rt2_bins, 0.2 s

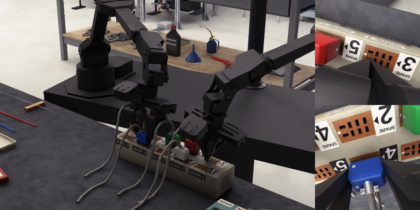R 419 -71 82, 25 -4 -97, 21 98 2, 33. L 424 104 72, -5 -20 -98, 20 96 -21, 0. Camera 1428 526 678, -80 -44 -40, -48 88 -1

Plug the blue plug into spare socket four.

0 129 129 135 120 129 128 167 128 128 128 128 128 128 255
